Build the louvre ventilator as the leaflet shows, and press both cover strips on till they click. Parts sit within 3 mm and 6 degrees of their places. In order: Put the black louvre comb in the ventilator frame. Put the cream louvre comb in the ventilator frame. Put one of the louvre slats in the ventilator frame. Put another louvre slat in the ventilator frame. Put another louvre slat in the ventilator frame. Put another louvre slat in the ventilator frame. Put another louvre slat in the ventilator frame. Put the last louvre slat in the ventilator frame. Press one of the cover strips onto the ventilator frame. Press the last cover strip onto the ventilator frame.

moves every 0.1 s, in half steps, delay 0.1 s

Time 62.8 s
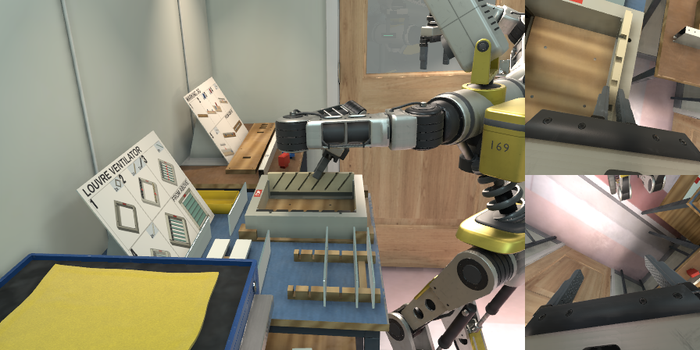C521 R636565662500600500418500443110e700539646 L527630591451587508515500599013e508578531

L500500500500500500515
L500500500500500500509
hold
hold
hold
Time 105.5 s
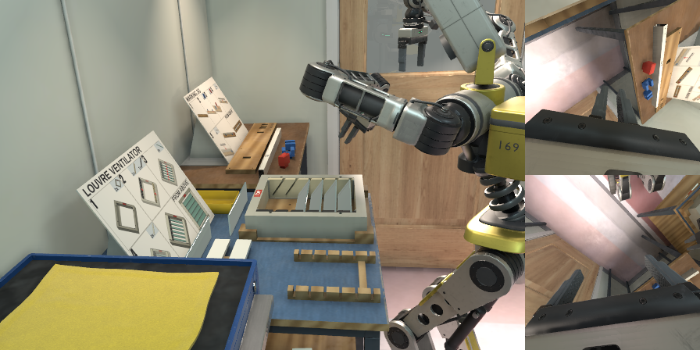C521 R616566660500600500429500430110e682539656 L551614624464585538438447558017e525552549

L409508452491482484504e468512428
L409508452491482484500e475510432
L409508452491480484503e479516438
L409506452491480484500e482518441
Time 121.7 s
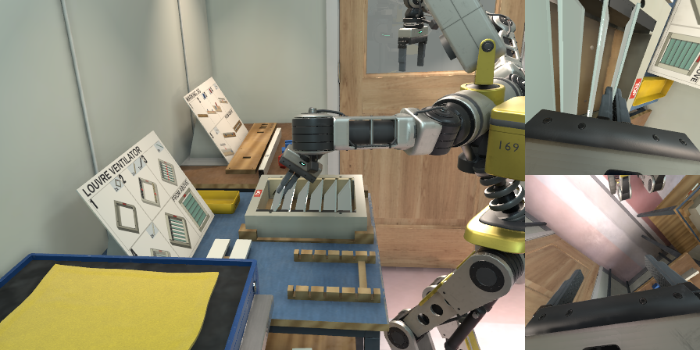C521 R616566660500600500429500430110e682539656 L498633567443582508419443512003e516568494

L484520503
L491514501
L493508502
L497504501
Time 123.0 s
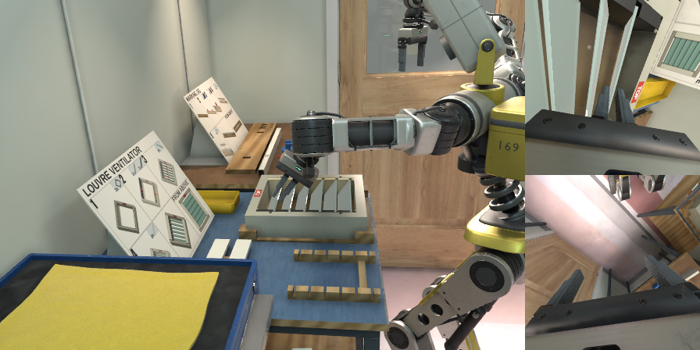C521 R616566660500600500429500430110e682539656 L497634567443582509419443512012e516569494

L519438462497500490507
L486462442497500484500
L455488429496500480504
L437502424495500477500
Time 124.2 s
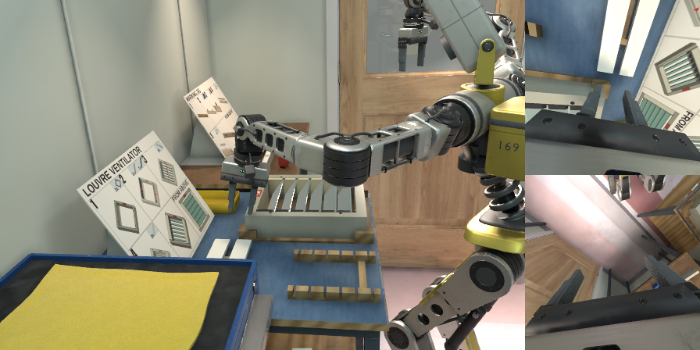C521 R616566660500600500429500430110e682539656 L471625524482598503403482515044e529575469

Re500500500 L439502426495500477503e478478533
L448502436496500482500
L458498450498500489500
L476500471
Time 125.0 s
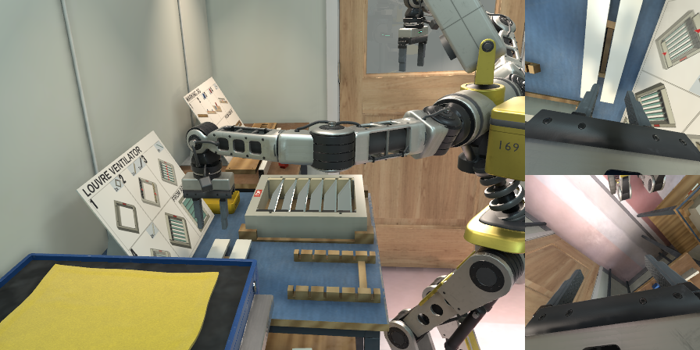C521 R616566660500600500429500430110e682539656 L457626507500600500401500516047e523571477

L496524480
L493548458
L491566440
L489570439
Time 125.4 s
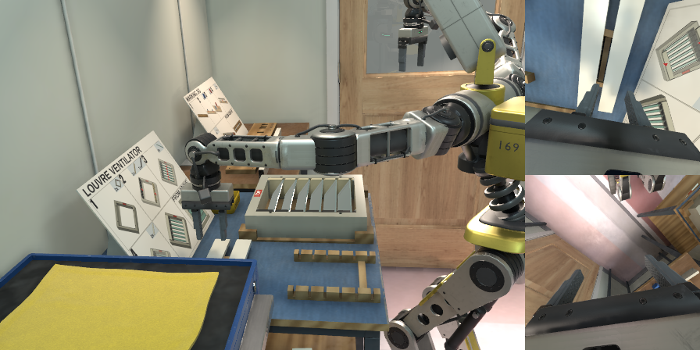C521 R616566660500600500429500430110e682539656 L456632501499600500401499516047e524572476

L493566458
L498552482
L499528496
L500510500
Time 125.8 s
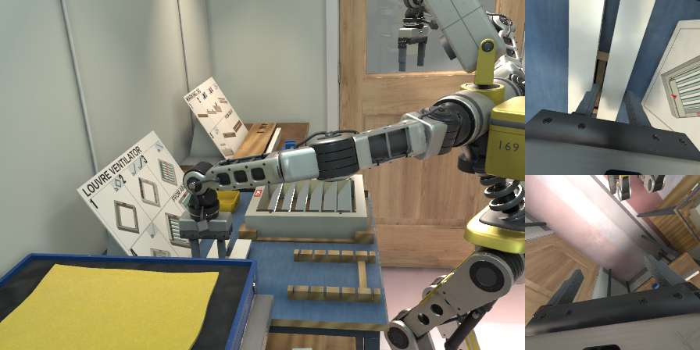C521 R616566660500600500429500430110e682539656 L455645494500600500401500516047e524575475

hold
L500500500498500499460
L500498500498500499460
L500500500500500500490
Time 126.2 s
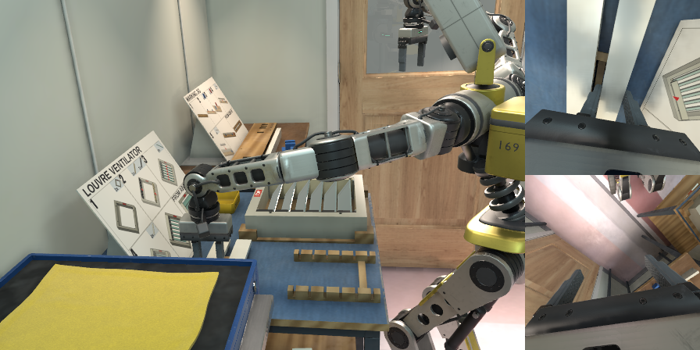C521 R616566660500600500429500430110e682539656 L455645494500600499401500516038e524575476

L500500500500498500490
L500500500500498500490
L500500500500500500500
hold
hold
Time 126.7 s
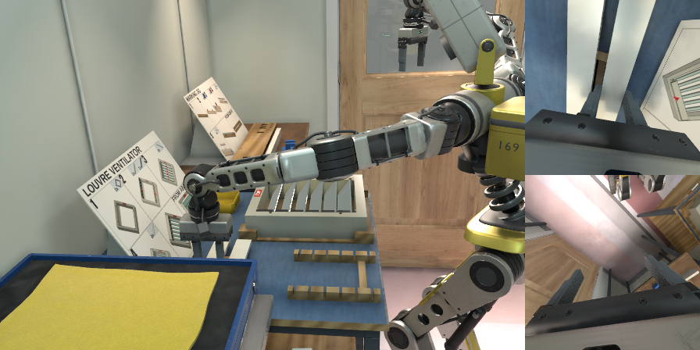C521 R616566660500600500429500430110e682539656 L455645494500600500401500515038e524575476

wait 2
L500468500
L500434500
L499408502
L503402503500502500500
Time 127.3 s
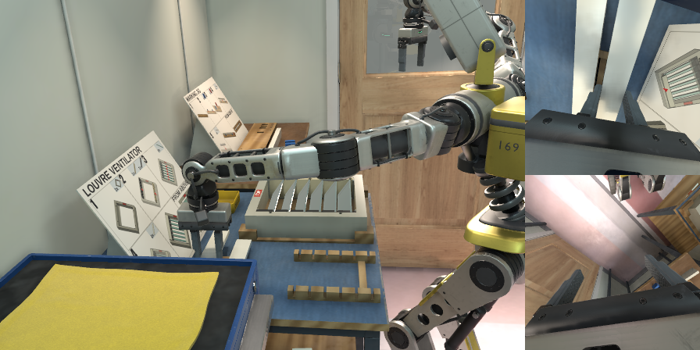C521 R616566660500600500429500430110e682539656 L455636494499600500401499515038e524575475

L518418510500514500500
L533444520500526500500
L543472530498532499500
L546492533499536497500
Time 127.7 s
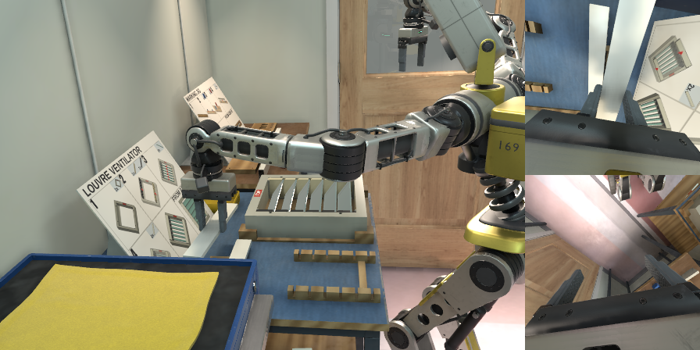C521 R616566660500600500429500430110e682539656 L460621497499600500404499528038e527573471

L548502533501538498500
L548504531501538498500
L548504531501536498500
L548502531501536498500
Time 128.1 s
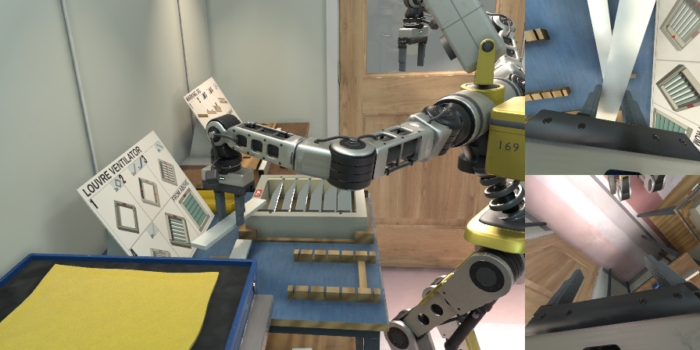C521 R616566660500600500429500430110e682539656 L470621504499600499415500553038e530576467

L548502531500536500500
L548504533500536500500
L548504533501538498500
L548502531501538498500
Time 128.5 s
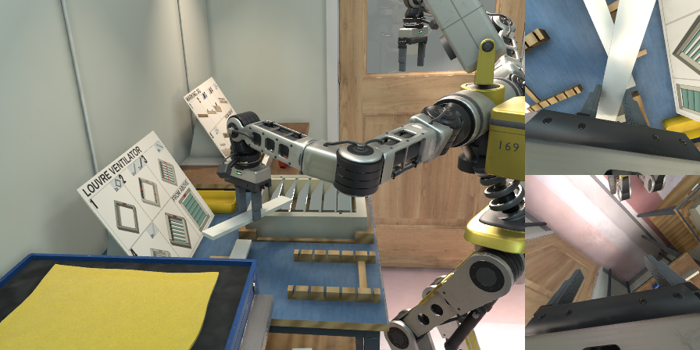C521 R616566660500600500429500430110e682539656 L480622511499600499433500574038e533578463

Re500500500 L548502531501536498500e506512494
L548502531500536500500
L546502533500536500500
L548504531501536498500
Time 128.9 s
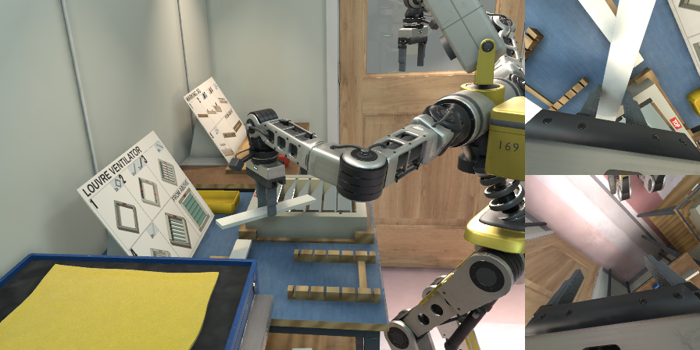C521 R616566660500600500429500430110e682539656 L491622518499600499456500590038e535580462

L548502533501536498500
L548502531500538500500
L548502533500538500500
L548502533501536498500
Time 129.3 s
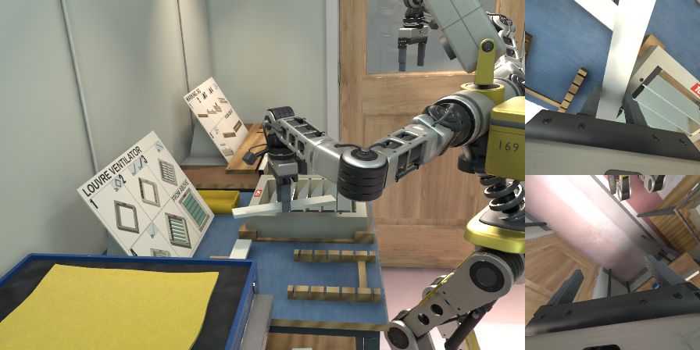C521 R616566660500600500429500430110e682539656 L501623525499600499483501598038e535579462

L548502533501536498500
L547504531500536500500
L536514523500528500500
L524524517500518500500
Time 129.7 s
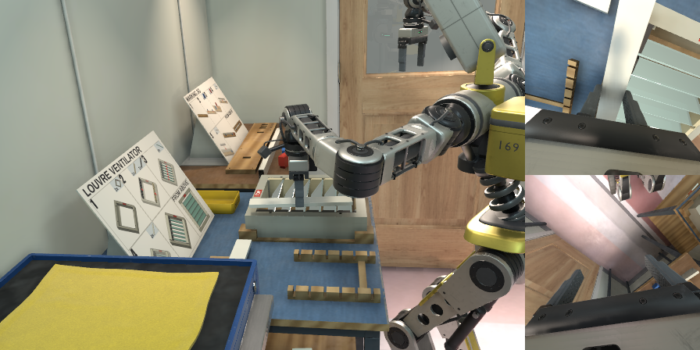C521 R616566660500600500429500430110e682539656 L511624531499600499509501600038e533578463

L512520508501510498500
hold
hold
hold
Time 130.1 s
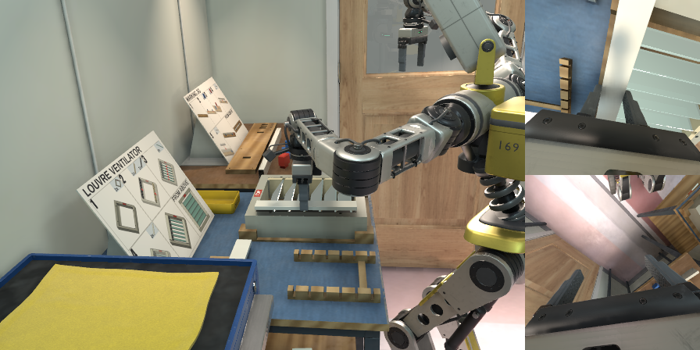C521 R616566660500600500429500430110e682539656 L513627533500600500515500599038e533578464

hold
L500506500
L499514502
L499514502
L500510500
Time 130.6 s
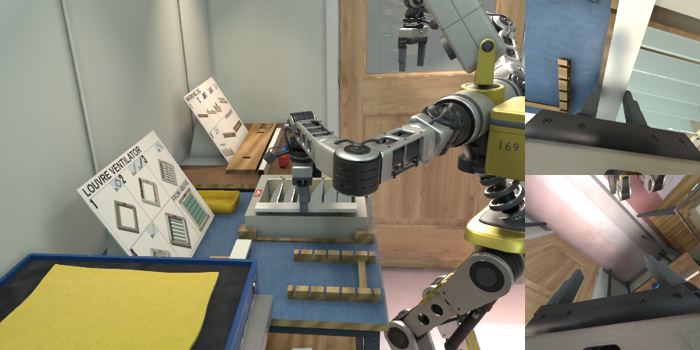C521 R616566660500600500429500430110e682539656 L513629533500600499515501599038e533578464

L500508500
L500512500
L500518500
L502514501
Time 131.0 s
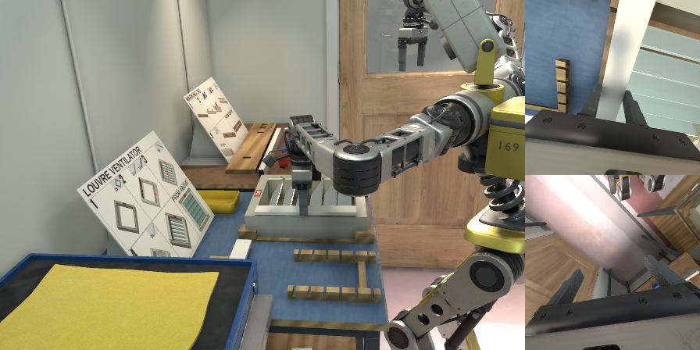C521 R616566660500600500429500430110e682539656 L513631533500600499516501599038e533578464

L502512501
L502512501
hold
hold
L502506501
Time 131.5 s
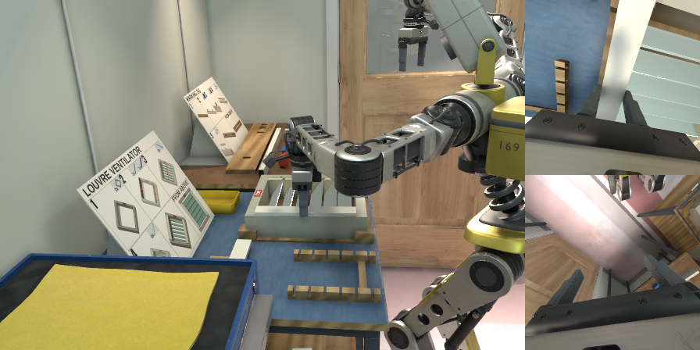C521 R616566660500600500429500430110e682539656 L513631533500600500515500599038e533578464

L502502501
L502498501
L502494501
hold
hold
